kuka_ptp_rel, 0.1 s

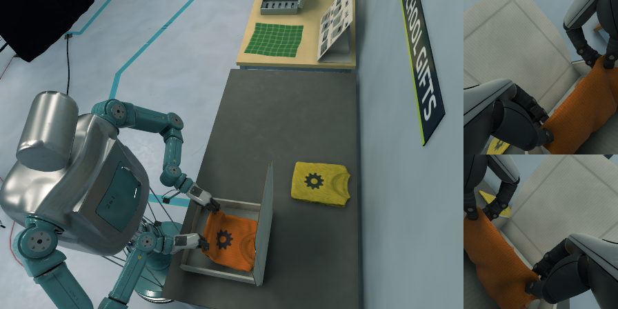R joints 44 38 -83 125 -14 -71 77, 424 -69 110, 37 11 -92, 89 26 38, 1, tips 19 36 125, 23 54 127, 4 51 126. L joints 27 35 -64 126 -16 -68 62, 424 76 112, 37 -10 -92, -89 24 -38, 4, tips 13 -35 125, 21 -55 126, 3 -53 127. Torso joints 363. Base. Camera 755 -371 1230, -23 53 -82, 97 22 -13

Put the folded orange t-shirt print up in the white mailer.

R: GRIP(0.0)
L: GRIP(0.0)
